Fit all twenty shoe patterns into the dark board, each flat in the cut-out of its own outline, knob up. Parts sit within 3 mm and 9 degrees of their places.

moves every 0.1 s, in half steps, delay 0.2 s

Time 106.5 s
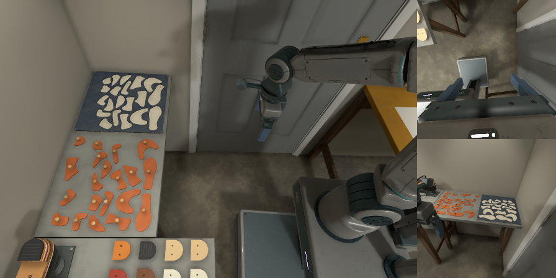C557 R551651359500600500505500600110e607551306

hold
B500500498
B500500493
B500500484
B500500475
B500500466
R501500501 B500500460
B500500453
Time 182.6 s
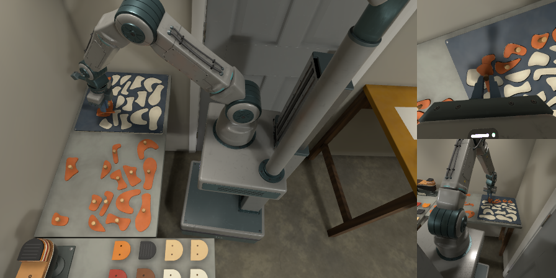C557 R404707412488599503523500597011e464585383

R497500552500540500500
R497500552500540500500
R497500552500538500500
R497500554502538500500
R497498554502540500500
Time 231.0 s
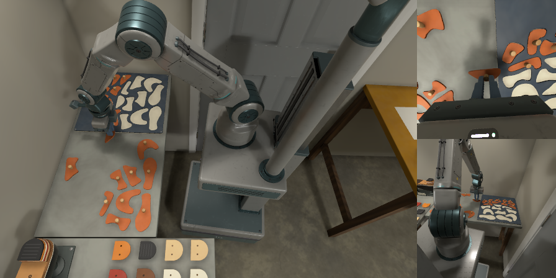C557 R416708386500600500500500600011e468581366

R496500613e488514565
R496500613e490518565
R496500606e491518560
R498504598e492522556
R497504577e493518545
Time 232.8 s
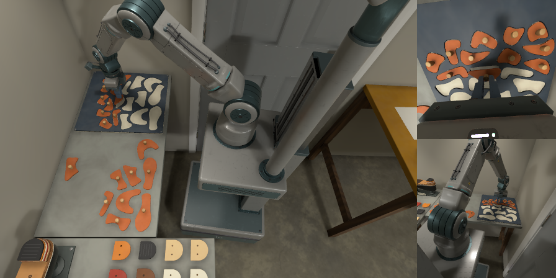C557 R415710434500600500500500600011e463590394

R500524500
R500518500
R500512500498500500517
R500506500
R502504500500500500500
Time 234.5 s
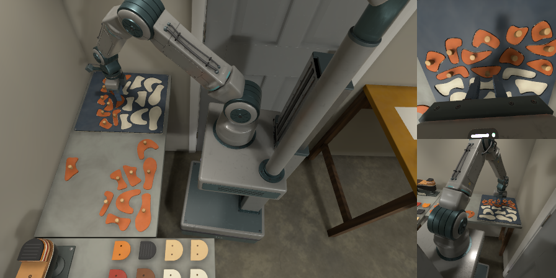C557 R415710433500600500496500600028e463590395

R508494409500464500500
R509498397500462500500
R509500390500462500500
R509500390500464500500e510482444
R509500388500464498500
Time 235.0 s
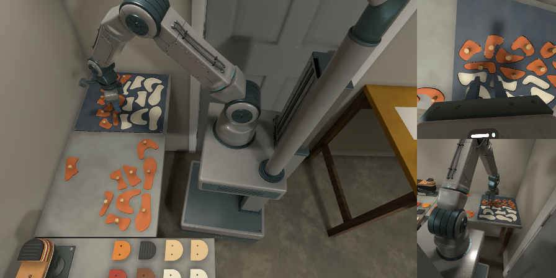C557 R417707412500600500466500594028e467583387

R509498388500464500500
R509500390500464500500
R509500390500462500500
R509500390500462500500
R509500388500464500500
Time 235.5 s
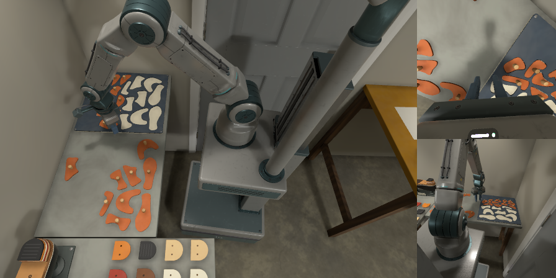C557 R419707383500600500437500578028e470579373

R509500390500464500500
R509500388500462498500
R509500390498464499500
R511500390498464500500
R509500390500464500500e511506446
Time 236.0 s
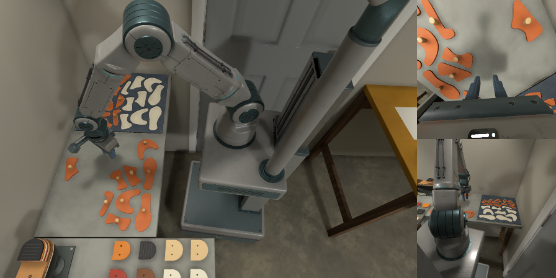C557 R421707355501600501415500553028e473578360

R509500390500462500500e508510444
R508504395500462500500
R509506407498464500500
R505510424498468500500
R505512445500470500500
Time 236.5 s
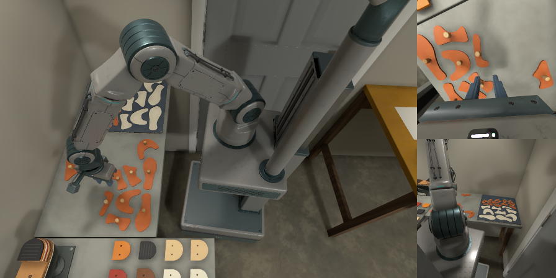C557 R423708327500600501402500522028e474580347

R502514468500478500500
R502512483498486500500
hold
R500504500500498500500
hold
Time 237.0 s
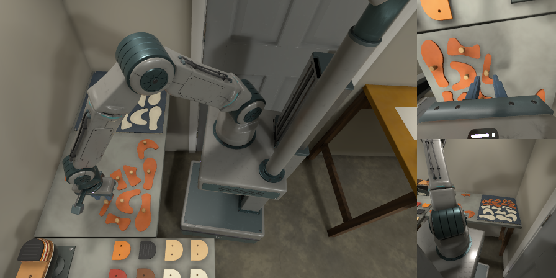C557 R424711316500600500400500502028e473584342

hold
hold
R500510500
R501520498
R501526498
R500524500
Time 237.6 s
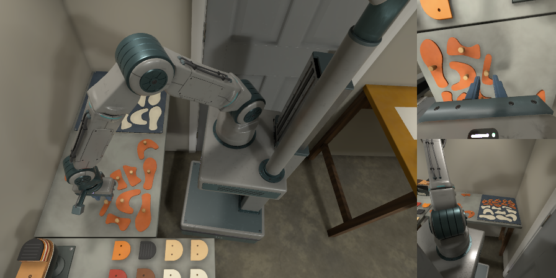C557 R424712316500600500400500502028e473585342

R500518502
R500512500
hold
R500502500
R500500500500500500472
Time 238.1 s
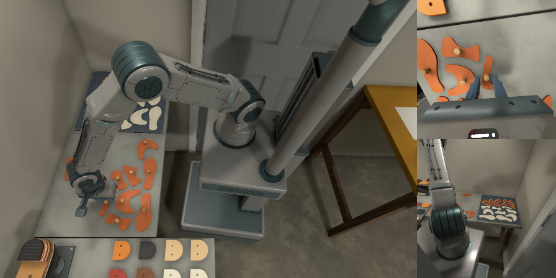C557 R424717316500600500400500502028e470588341

hold
R500500500
hold
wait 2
R500482500
R500464502
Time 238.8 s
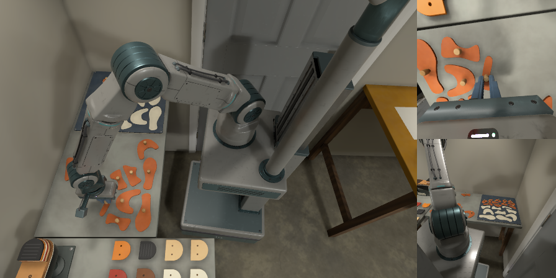C557 R424717316500600500400500502011e470588340

R500454506500508500500
R500458515500518500500
R498470525500530500500
R498484540500536500500
R495494555500540500500
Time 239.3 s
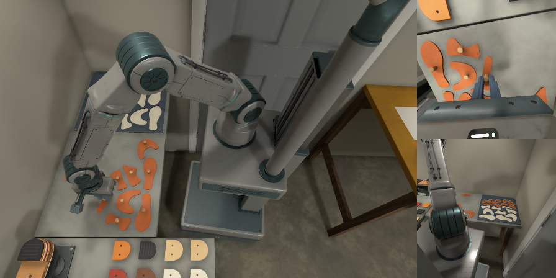C557 R424709317500600500400500508011e474583343

R495498563500540500500
R494500567500540500500
R496500567502540500500
R494500567502542500500e500494515
R496500565500540500500e500496516
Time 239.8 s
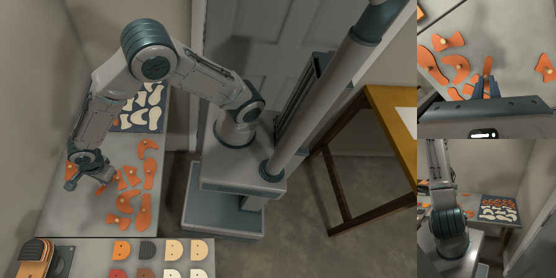C557 R423707333500600500410500544011e475580349

R496500565500540500500e497496519
R496500567500540500500e495496522
R494498567500540500500
R494500567500540500500
R496500567500540500500
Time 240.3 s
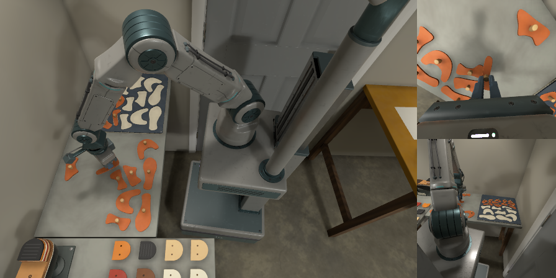C557 R422707350500600500432500574011e474578354

R496500565500540500500
R496498565500540500500
R496500567502540500500
R496500567500540500500
R496500567500540500500
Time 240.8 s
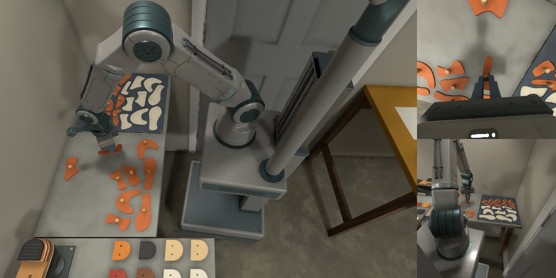C557 R421707365500600500459500591011e473578359

R496500565500540500500
R494500566500540500500
R494500566500540500500
R496500567500540500500
R498500565500540500500e489510513
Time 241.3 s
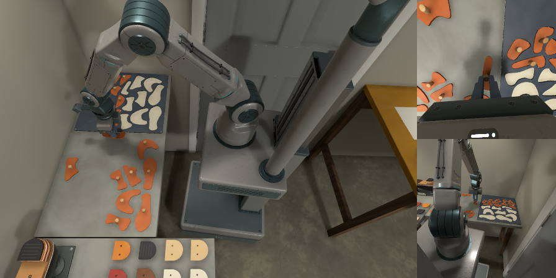C557 R420707384500600500498500600011e470579367

R496500565502540500500e489512513
R494500566502540500500e488512518
R496500567500540500500e487512522
R496500567500540500500
R496500565500540500500
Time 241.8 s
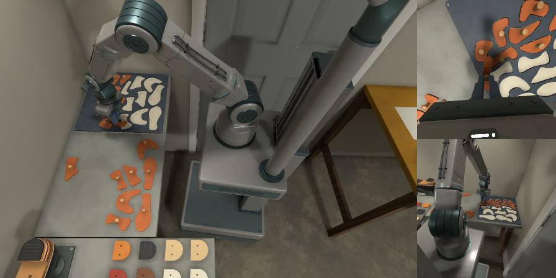C557 R419707399500600500531500595011e467582370

R496500565500540500500
R496500567500540500500
R496500565500540502500
R496500565500540502500
R496500565500540500500
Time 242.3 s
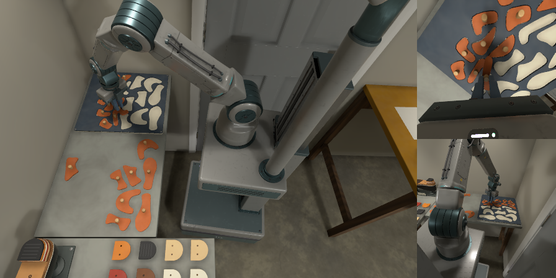C557 R418707418500600500565500576011e463586378

R496500567500540500500
R494500566500540500500
R494500566500540500500
R496500565500540500500
R496500565502540500500
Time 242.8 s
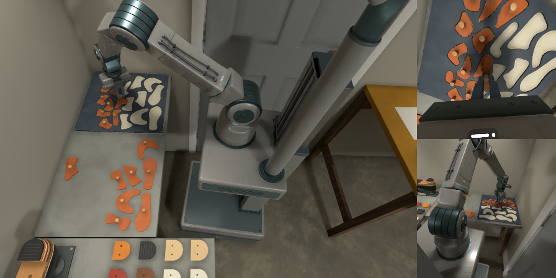C557 R417707433500600499586501551011e460591384

R497500563502540500500
R495504555500540500500
R497506544500536502500e486528518
R498506533500532502500
R499506519500524500500
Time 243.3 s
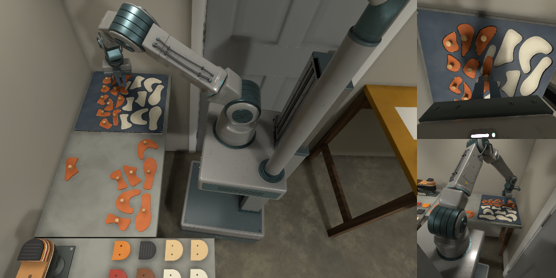C557 R416707449500600500599500517011e456598391

R500508508500514500500
R501506504500506500500
hold
R500500500
hold
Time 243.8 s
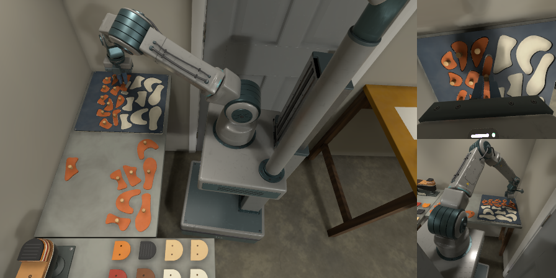C557 R415709454500600500600500498011e455602393

hold
R500500500
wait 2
R500510500500502500500
R500522500
R500528500500502500500
R500526500
R502518500
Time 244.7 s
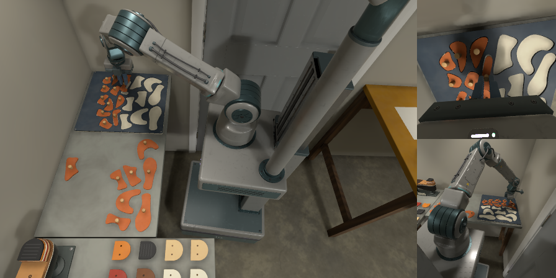C557 R415712454500600500600500497011e454603393

R502514500500500500517
hold
hold
hold
hold
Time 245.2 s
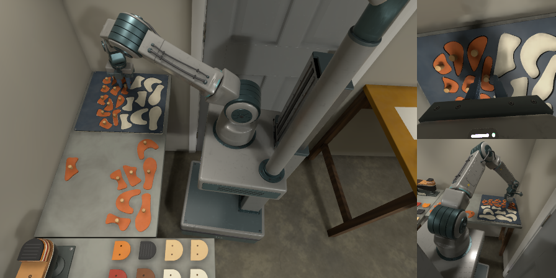C557 R416716454500600500600500497028e453606394

hold
R500484500
R500468498
R500458492500494500500
R503462479500488500500
R507472455500480500500
R511484431500476500500
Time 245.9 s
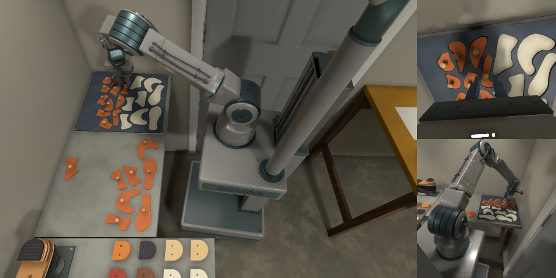C557 R416711454500600500600500498028e454602393

R513494406500474500500
R516500393500472500500e518462433
R517500388500472498500
R516500386500474498500
R516498386500474500500
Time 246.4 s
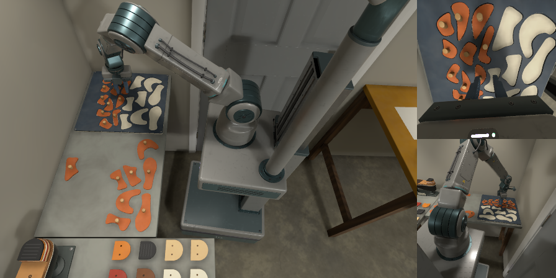C557 R419707432499600500598501522028e460590378

R516498386500474500500
R517500388500474500500
R516502386500472500500
R516500386500472500500
R516498386500474498500
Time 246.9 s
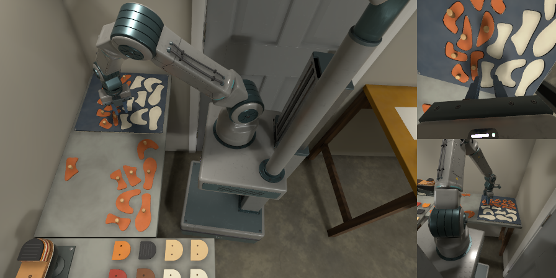C557 R423707402499600500590501544028e468582363

R517500388500474498500e530488441
R516500386500474500500e532490440
R516500386500474500500e533492444
R516500386500474500500e532494448
R517500388500472500500e532496448
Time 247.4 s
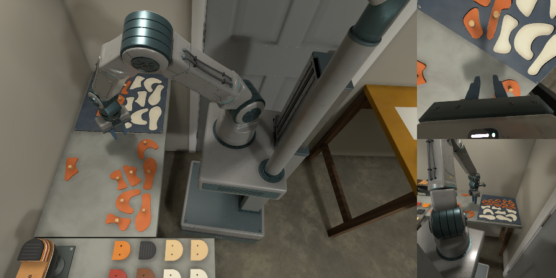C557 R427707376500600500578500563028e474579351

R516498386498472500500e532498448
R516500386498472500500e530502449
R517500388500474500500e531504451
R517500388500474500500e529506451
R516500386500474500500e529510451
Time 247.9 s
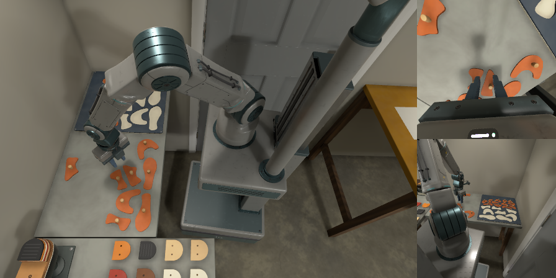C557 R431707346500600500560500580028e483578337

R516500386500474498500e529514451
R517502388500474498500
R516502395500472500500
R515506403498474500500
R511512423498476500500
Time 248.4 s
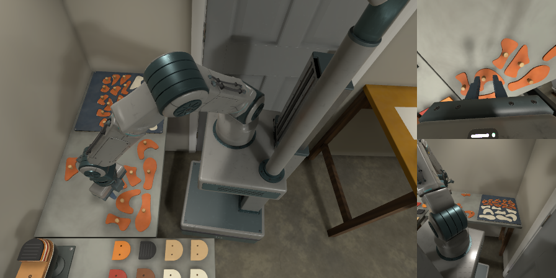C557 R435707317500600500540500592028e491581324

R508514444500478500500
R506514467500484500500
R502510483500490500500
R499506496
R500504500
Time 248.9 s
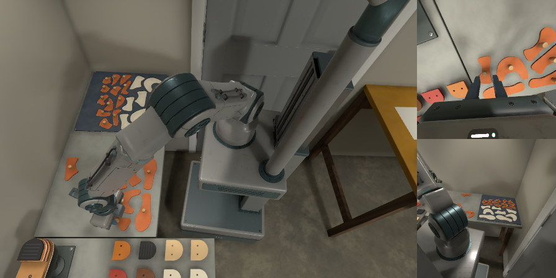C557 R438710299500600500520500598028e493586317

R500502500
R500500500
hold
hold
R500510500
R500520502
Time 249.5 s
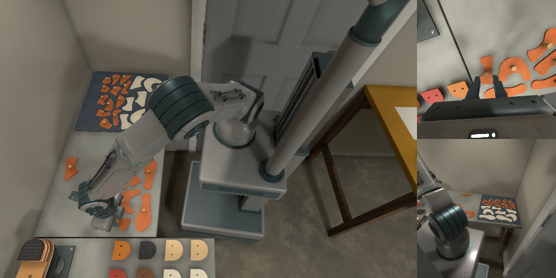C557 R438711298500600500519500598028e493586317

R499526502
R498524500
R500518500
R500512500
hold
